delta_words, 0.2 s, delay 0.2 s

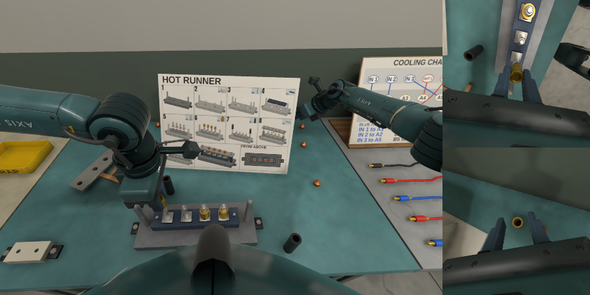R 294 447 610, -31 81 50, 84 0 54, 40. L -132 361 199, 0 100 0, 4 0 -100, 21. Base. Camera 508, 0 71 70, 100 0 0

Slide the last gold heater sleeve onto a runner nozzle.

R left 1 down 10 tipaway 0 L down 3 close 21 B500500500
